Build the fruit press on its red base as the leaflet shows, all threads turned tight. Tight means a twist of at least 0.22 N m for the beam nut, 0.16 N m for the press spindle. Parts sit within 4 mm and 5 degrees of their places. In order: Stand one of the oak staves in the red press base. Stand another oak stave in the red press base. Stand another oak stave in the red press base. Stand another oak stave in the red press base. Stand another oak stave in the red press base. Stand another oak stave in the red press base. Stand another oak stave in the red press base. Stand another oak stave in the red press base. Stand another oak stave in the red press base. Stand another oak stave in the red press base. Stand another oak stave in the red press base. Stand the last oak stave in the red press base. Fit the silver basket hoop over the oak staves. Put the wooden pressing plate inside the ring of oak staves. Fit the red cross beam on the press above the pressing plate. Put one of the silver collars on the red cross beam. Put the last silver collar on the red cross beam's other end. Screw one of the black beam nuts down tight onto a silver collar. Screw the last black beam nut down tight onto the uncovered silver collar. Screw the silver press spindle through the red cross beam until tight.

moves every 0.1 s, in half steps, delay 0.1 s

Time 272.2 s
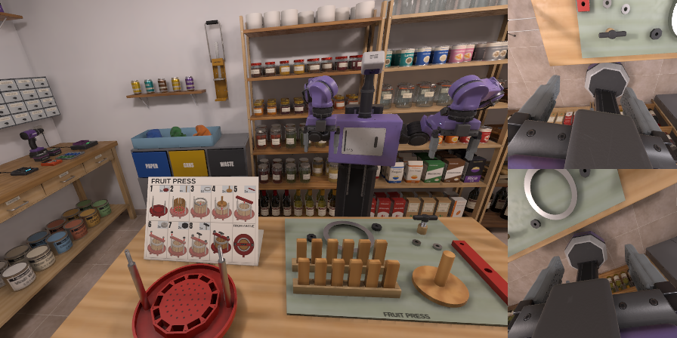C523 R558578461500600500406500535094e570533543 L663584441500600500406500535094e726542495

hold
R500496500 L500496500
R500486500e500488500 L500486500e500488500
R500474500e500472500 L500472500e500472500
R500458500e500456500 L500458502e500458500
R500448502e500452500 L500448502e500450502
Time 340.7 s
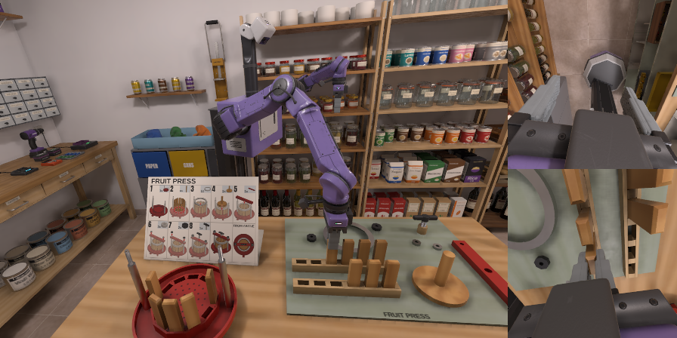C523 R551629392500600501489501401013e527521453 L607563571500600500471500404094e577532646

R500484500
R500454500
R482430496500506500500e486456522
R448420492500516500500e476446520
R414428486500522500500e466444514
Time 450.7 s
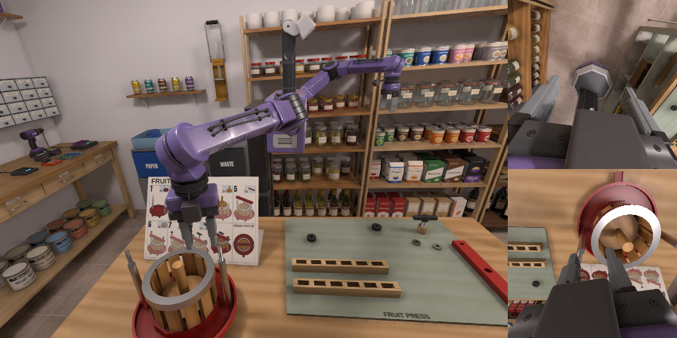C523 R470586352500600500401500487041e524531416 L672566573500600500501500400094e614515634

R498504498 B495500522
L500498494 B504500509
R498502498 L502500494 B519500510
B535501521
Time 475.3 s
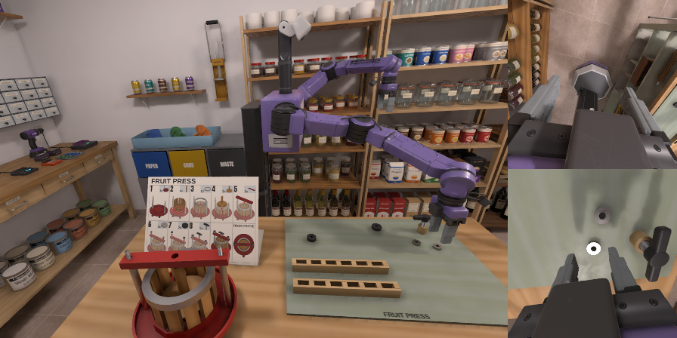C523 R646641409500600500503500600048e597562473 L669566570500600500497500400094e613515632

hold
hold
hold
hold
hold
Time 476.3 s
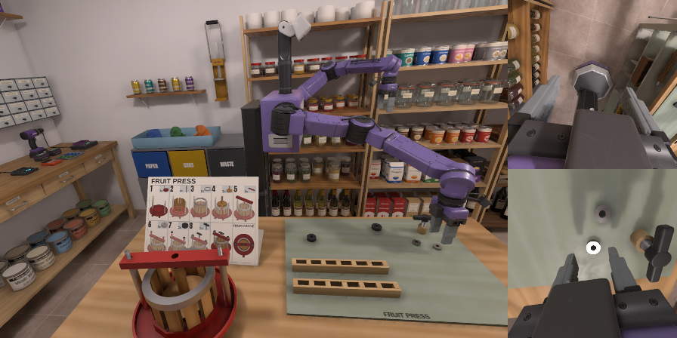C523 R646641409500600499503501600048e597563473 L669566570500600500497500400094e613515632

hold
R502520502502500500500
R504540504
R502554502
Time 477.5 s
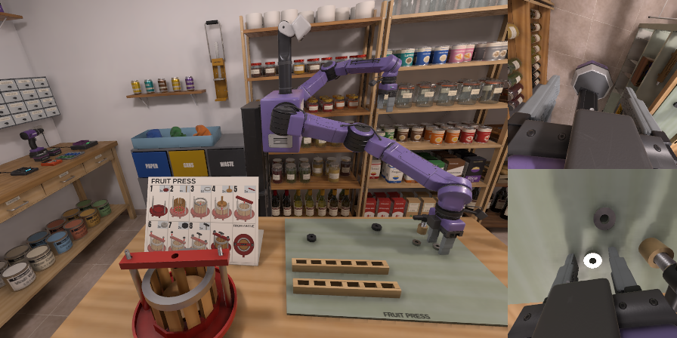C523 R646653409500600500503500600048e595569468 L669566570500600500497500400094e613515632

R500500500500500500460
R500500500500500500490
R498494500500500500490
R492472498500500500490
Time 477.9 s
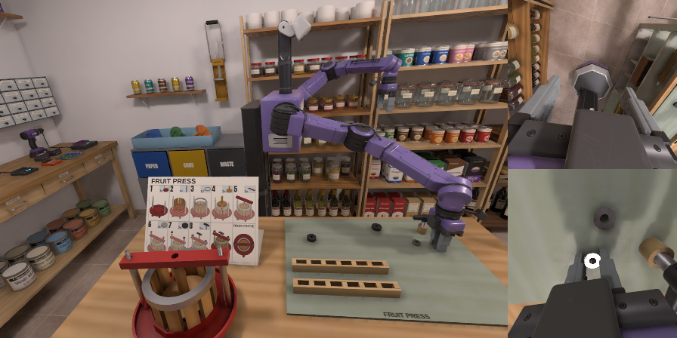C523 R647653409500600500503500600023e595569468 L669566570500600500497500400094e613515632

R482446494e514470528
R448434488e518460544
R414436478e516456544
R390444472e512460538
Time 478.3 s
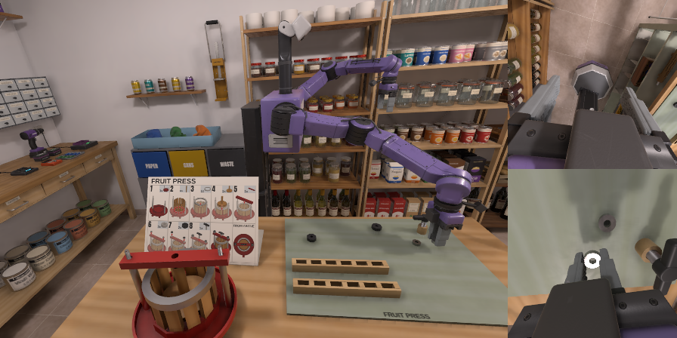C523 R641643407501600500502500600023e597564473 L669566569500600500497500400094e613515632

R382452468e506468526
R380456468e504474514
R380458466e502474502
R380458468e500478496
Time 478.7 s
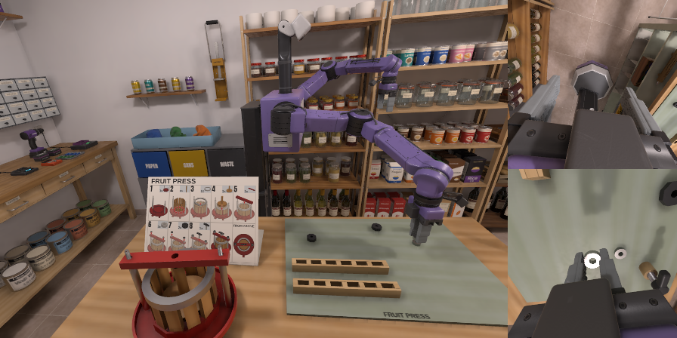C523 R619634401501600500503500600023e598557479 L669566569500600500497500400094e614515632

R380458468e500476486
R380456468e498478476
R380458468e496484472
R380454466e494486466
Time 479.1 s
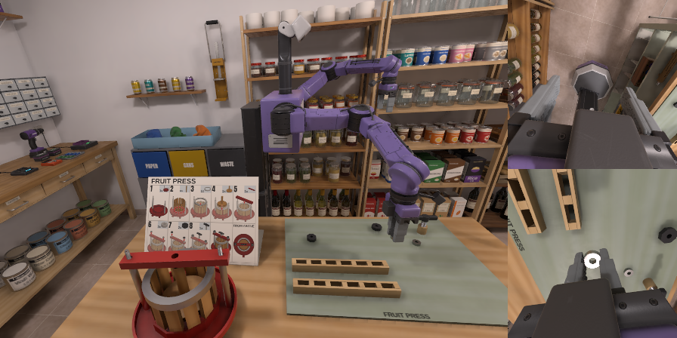C523 R597626395501600500502500600023e598553477 L669566570500600500497500400094e613516632

R380458466e490484454
R380458466e488482450
R382458468e484484444
R382456468e480488438
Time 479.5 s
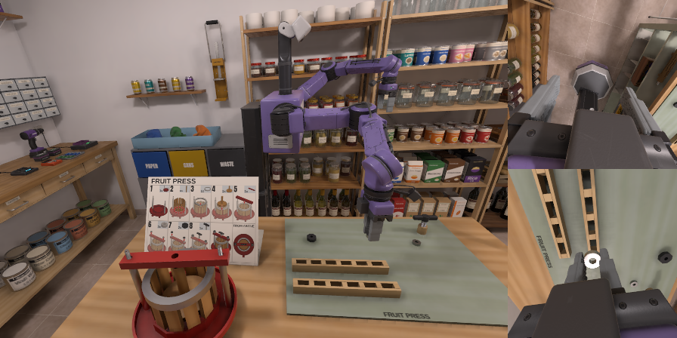C523 R575618388500600500502500600023e597550470 L669566569500600500497500400094e613516632

R380458470e476488436
R380458468e472486434
R382458468e464484428
R382458468e458484426
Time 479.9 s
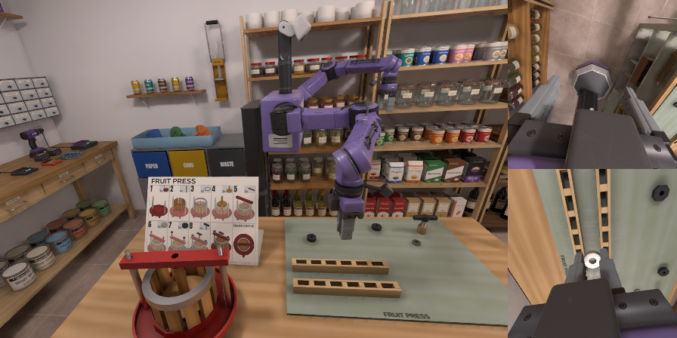C523 R553610382500600500502500600023e593547457 L669566570500600500497500400094e613515632

R382456468e452484426
R382456468e446486426
R382458468e440488428
R382458468e434490430
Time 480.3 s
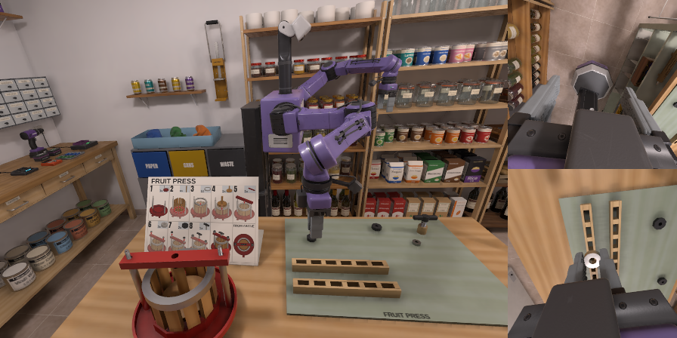C523 R531602376500600500502500600023e584544443 L669566570500600500497500400094e613515632

R382458468e426486432
R382456468e418480436
R382456468498500500500e412484440
R382456470
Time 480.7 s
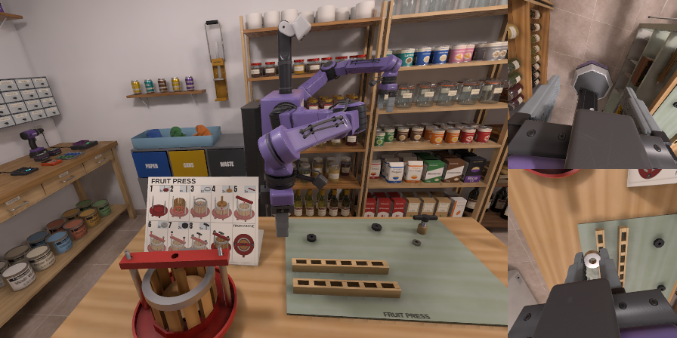C523 R508594370500600501502499600023e570541430 L669566569500600500497500400094e613515632

R382458468
R382458468e392484458
R384460468e390492466
R398476472e398500474
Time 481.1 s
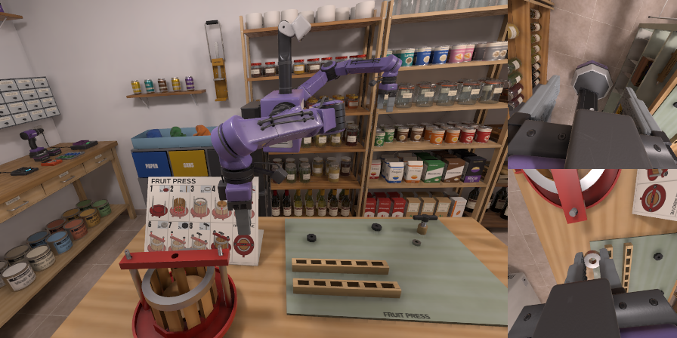C523 R486586364501600501502499600023e551537420 L669566569500600500497500400094e613515632

R420492478e420508484
R454502486e452504492
Re484504498
R500498498
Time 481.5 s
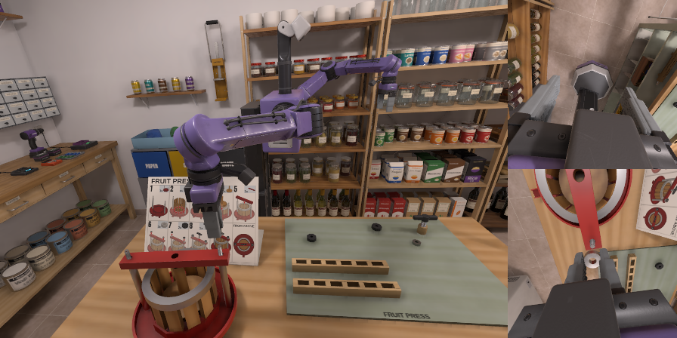C523 R472584360501600500502500600023e535538416 L669566569500600500497500400094e613515632

hold
hold
hold
hold
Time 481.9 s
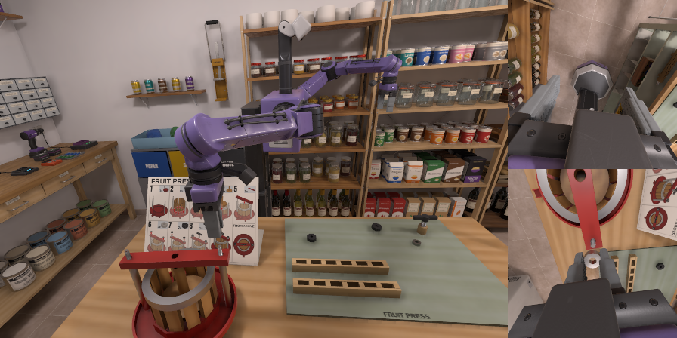C523 R473584360500600500502500600023e534538416 L669566570500600500497500400094e613515632

R500522500
R504544502
R504554502
R502546500
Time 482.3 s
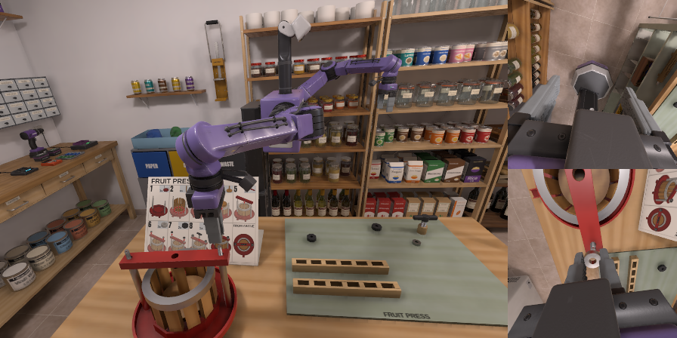C523 R473589360500600500502500600023e535539416 L669566570500600500497500400094e613515632

R500536500
R498530502
R500532502
R500534500
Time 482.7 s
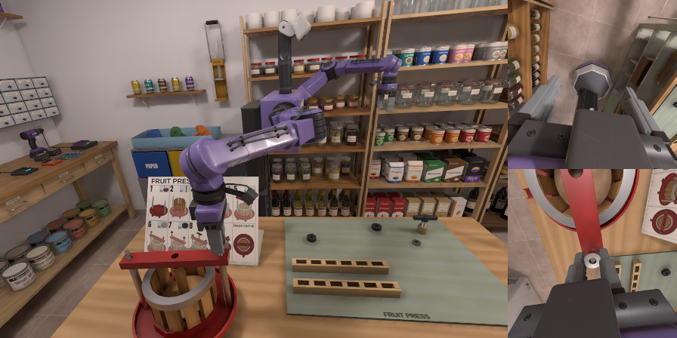C523 R473596360500600500502500600023e536541416 L669566570500600500497500400094e613515632

R500526500
hold
hold
hold
R500500500500500500518
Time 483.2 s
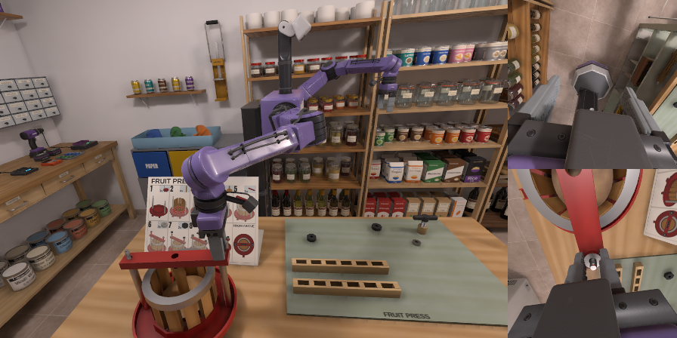C523 R473600360500600500502500600023e536543415 L669566569500600500497500400094e613515632

hold
hold
hold
R500484500
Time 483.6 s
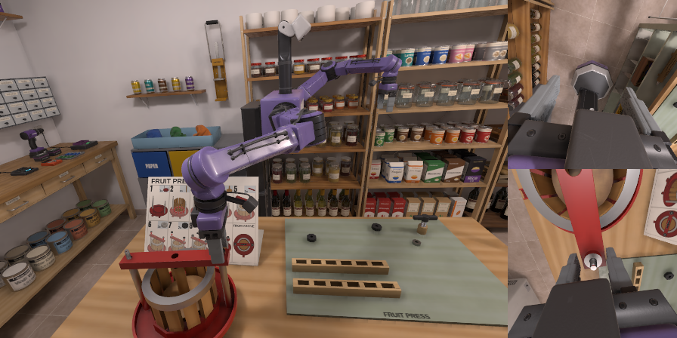C523 R473601360500600500503500600041e536543415 L669566569500600500497500400094e613515632

R502454500e502492502
R528448500
R570468502
R608498502
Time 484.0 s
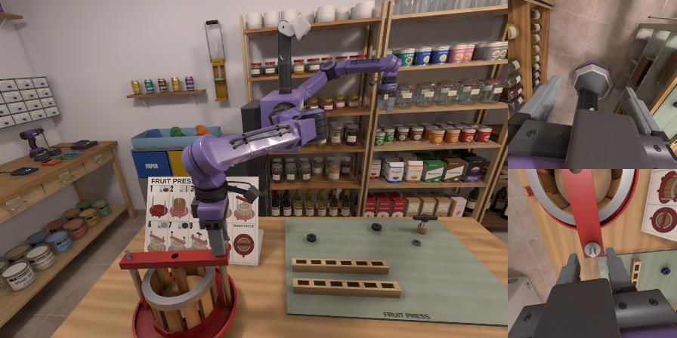C523 R476594360500600500502500600041e537541416 L669566569500600500497500400094e613515632

R626518502e598500528
R628528504e596512532
R624534510e592512538
R622536518e588508544
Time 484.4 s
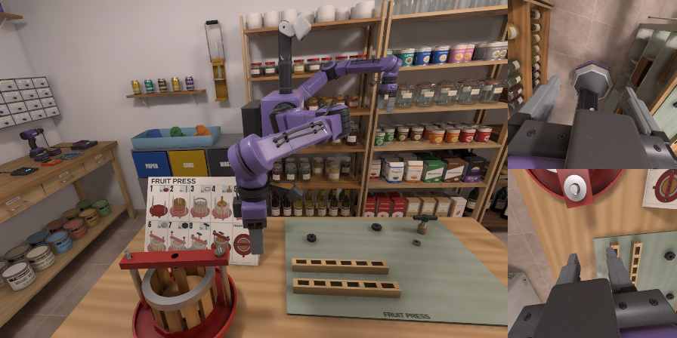C523 R499597360500600499502501600041e554541421 L670566570500600500497500400094e613515632

R620536524e588512552
R620536532502500500503e584510558
R620536536e578514560
R620536538e574508568
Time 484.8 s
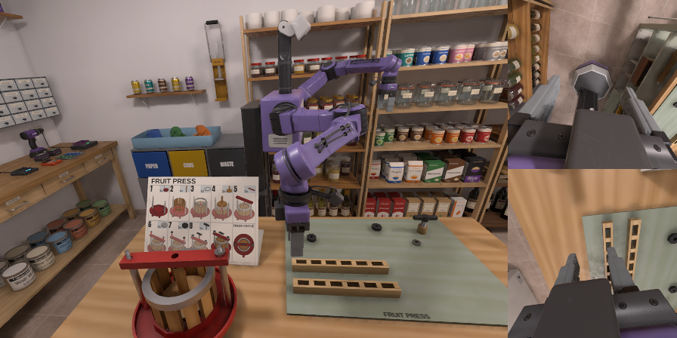C523 R521604365500600500503500600044e571543430 L669566569500600500497500400094e613515632

R616536540e568510570
R614536544e564510576
R614536548e556512574
R614536548e552510580
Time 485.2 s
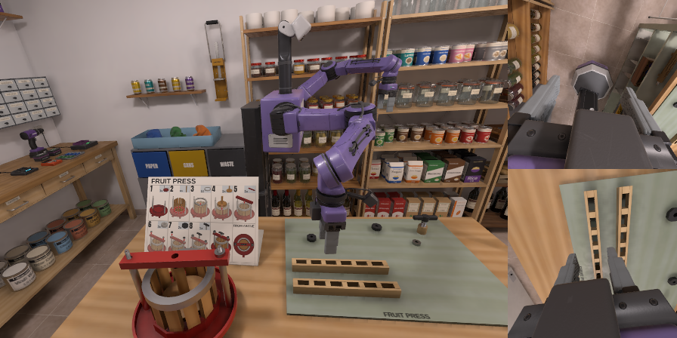C523 R543611373499600500503500600044e584545444 L669566569500600500497500400094e613515632

R614534550e544506578
R612536550e538510576
R612536552e534510580
R612536552e528512576
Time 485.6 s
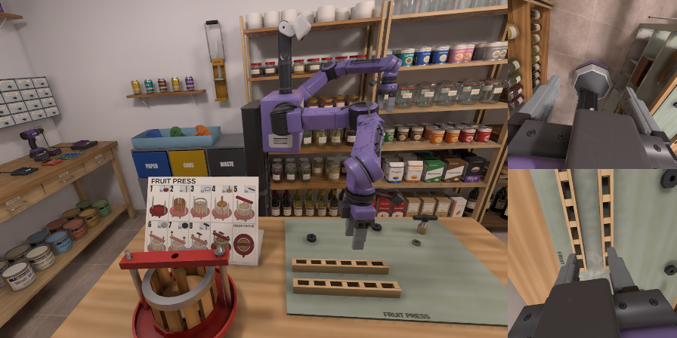C523 R565617383500600500503500600044e593547458 L669566570500600500497500400094e613515632

R612536552e522508572
R612536552500500498503e516510564
R612536552e514510562
R614534552e510514560
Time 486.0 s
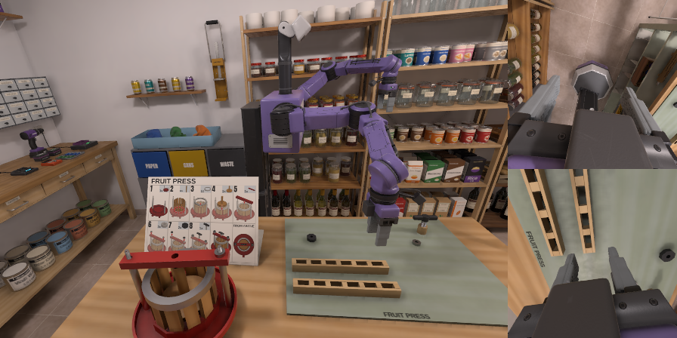C523 R586625393500600500503500600047e598549472 L669566570500600500497500400094e613516632

R612534552
R612538552
R614534550e504512538
R612536552e502518530
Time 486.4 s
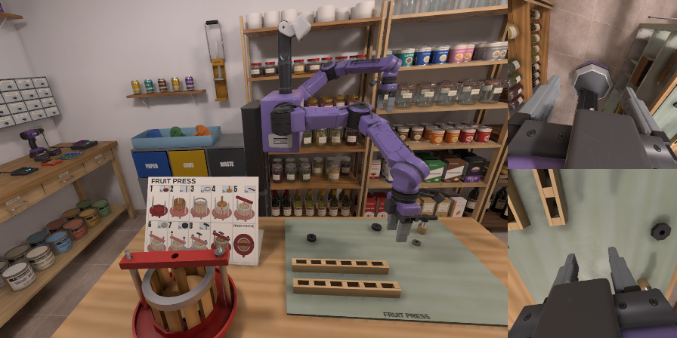C523 R607631403500600500503500600047e599551482 L669566570500600500497500400094e613515632

R612536552e500520524
R602538548e500522514
R586538540e498522508
R556534528e498522504
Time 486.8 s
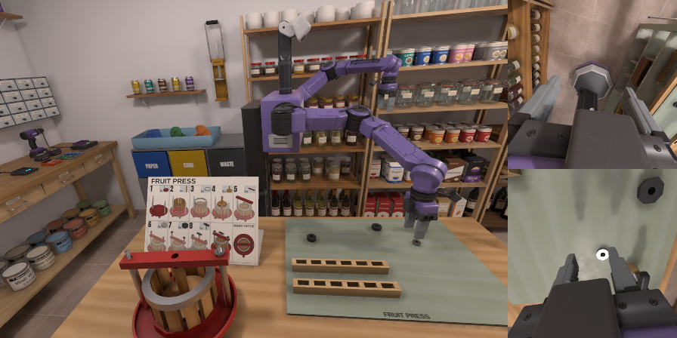C523 R627638412500600500503500600047e599555487 L669566570500600500497500400094e613515632

R528516512
hold
hold
hold
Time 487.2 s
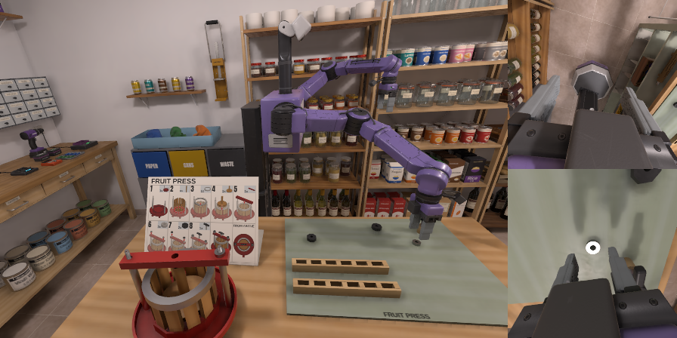C523 R632641415500600500503500600047e599558487 L669566570500600500497500400094e613515632

R500500500
R502510500
R504530500500498500500
R504548500
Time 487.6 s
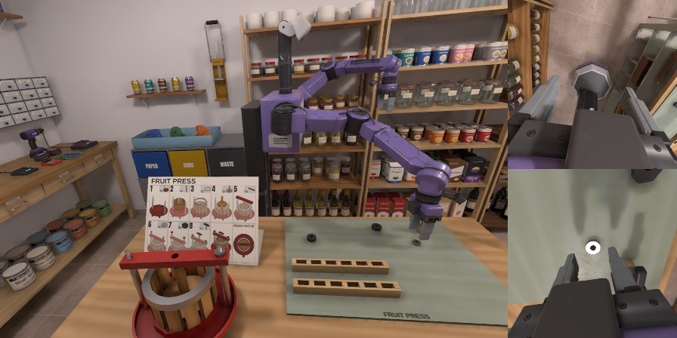C523 R633642415500600500503500600047e599558487 L669566570500600500497500400094e613515632

R502556500
R500546500
R500528502
R500512500
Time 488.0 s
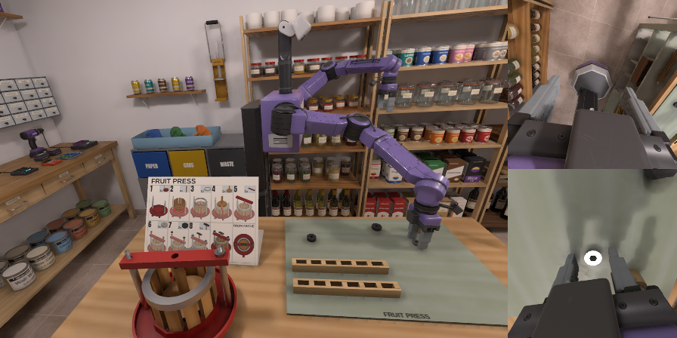C523 R633652415500600500502500600047e598563484 L669566569500600500497500400094e613515632

hold
hold
hold
R500500500500500500460
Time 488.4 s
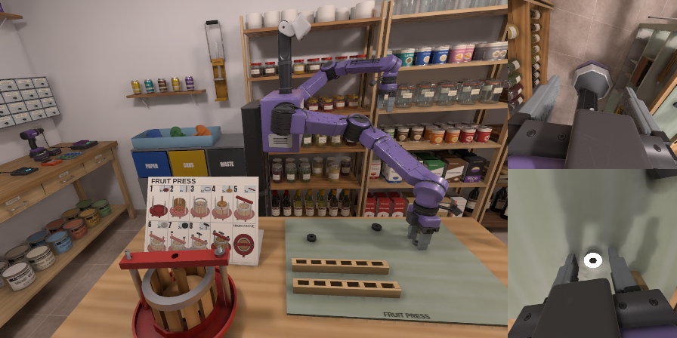C523 R633653415500600500502500600047e598563484 L669566570500600500497500400094e613515632

R500500500500500500460
R500498502500500500467
hold
R500482500e502498504
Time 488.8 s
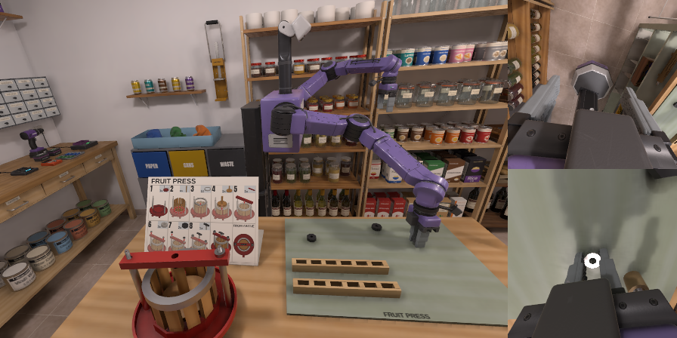C523 R633653415500600500502500600023e598563484 L669566570500600500497500400094e613515632

R500456500e504482510
R500424500e506460516
R500400502e506446520
R498394502e504442520
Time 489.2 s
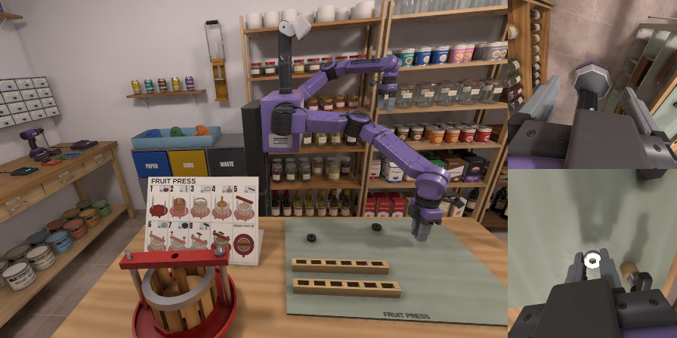C523 R633643415501600500502500600023e599560486 L669566569500600500497500400094e613515632

R498402500e502450512
R498428500
R500462498
hold
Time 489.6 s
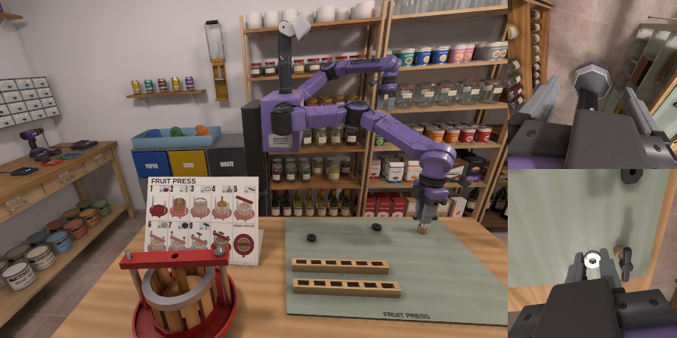C523 R633627415501600500502500600023e599550489 L669566570500600500497500400094e613515632

hold
hold
hold
Re500492496
Re498476494
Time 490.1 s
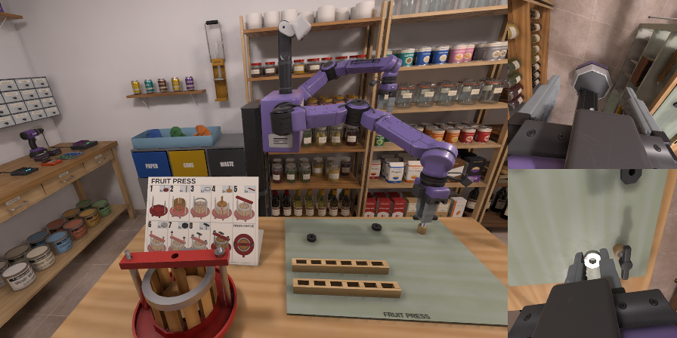C523 R633626415500600500502500600023e599550489 L669566570500600500497500400094e613515632

Re498460482
Re494450482
Re494454478
hold
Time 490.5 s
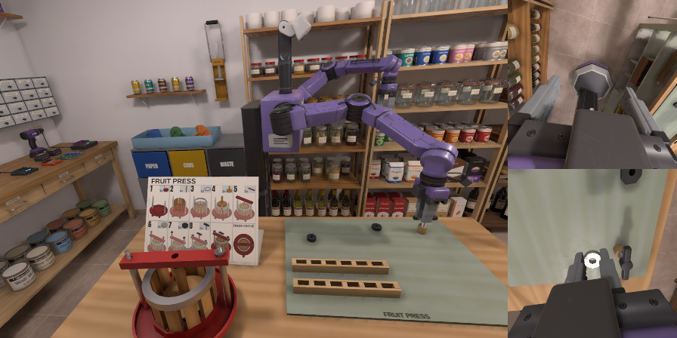C523 R633626415500600500502500600023e599543486 L669566570500600500497500400094e613515632

hold
hold
hold
B496500501
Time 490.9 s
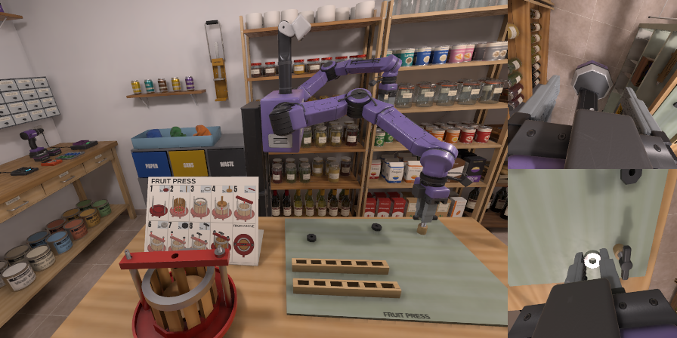C523 R633626415500600500502500600023e598540485 L669566570500600500497500400094e613515632

B487500504
B476500507
B464500508
B454500509
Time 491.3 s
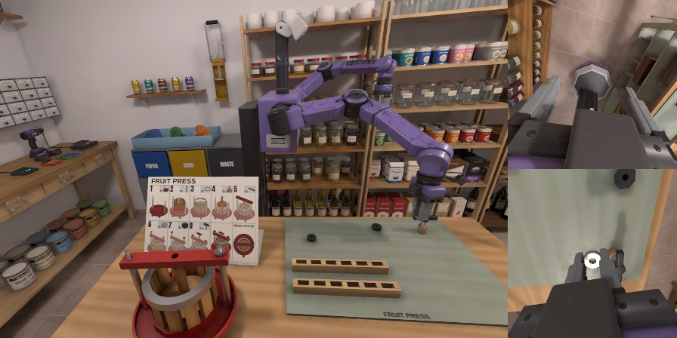C523 R631627420500600500499500600023e595540488 L663567575500600500500500400094e606515635

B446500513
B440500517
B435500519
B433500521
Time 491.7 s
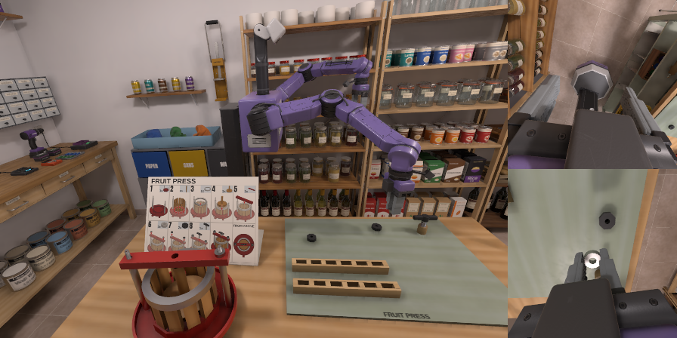C523 R613626430500600500494500600023e576540496 L637566587500600500505500400094e581515644

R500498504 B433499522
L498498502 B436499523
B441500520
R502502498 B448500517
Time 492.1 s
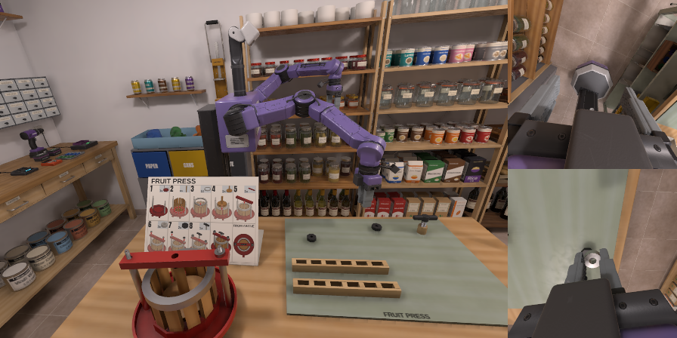C523 R593626443501600500488500599023e552540505 L607566600500600500511500401094e547515653

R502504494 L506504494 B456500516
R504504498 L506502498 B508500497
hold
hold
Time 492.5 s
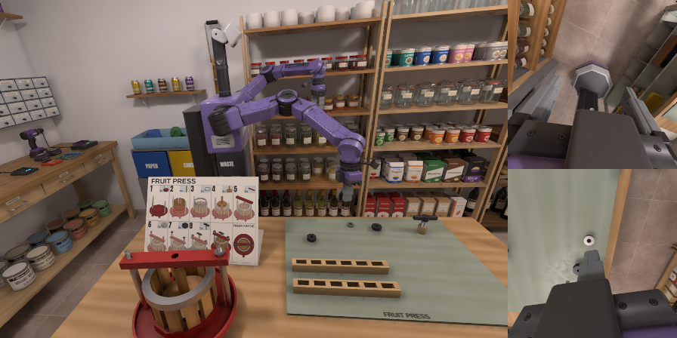C523 R582622446503600499486501599000e539540510 L591562605503600499513499401094e529516658

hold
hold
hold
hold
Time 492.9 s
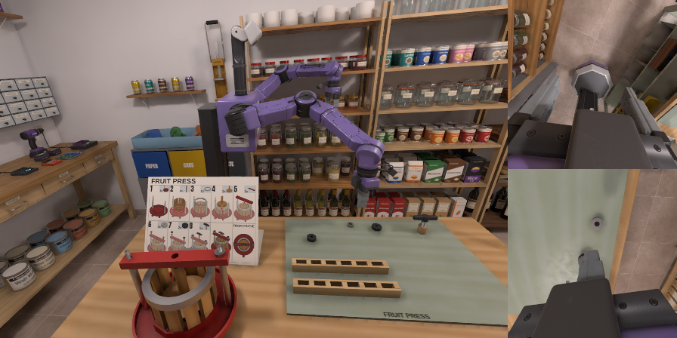C523 R594629443498600500487499599000e543539508 L608568600498600501512501401094e536515656

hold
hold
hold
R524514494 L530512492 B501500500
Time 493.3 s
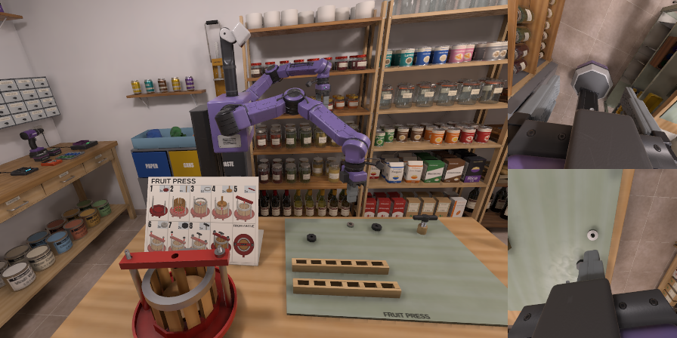C523 R584623445502600500487501599000e542538510 L595563604502600499512499401094e533515658

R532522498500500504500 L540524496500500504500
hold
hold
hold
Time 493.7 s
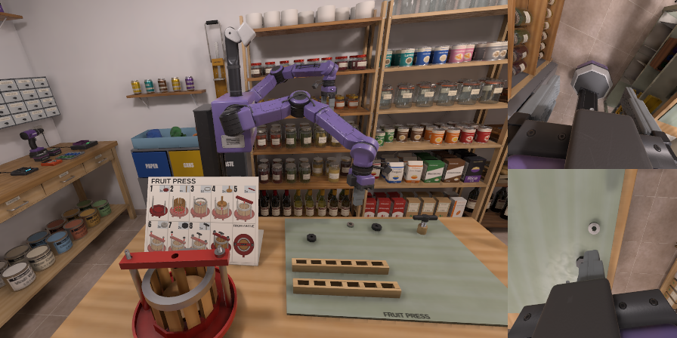C523 R591627444500600500487500599000e543540508 L603567603499600500512500401094e536515656

R474520502500500498527e500500496
R480554502500500500540e502500486
R486580504502500500530e502500480
R490576504e502500476
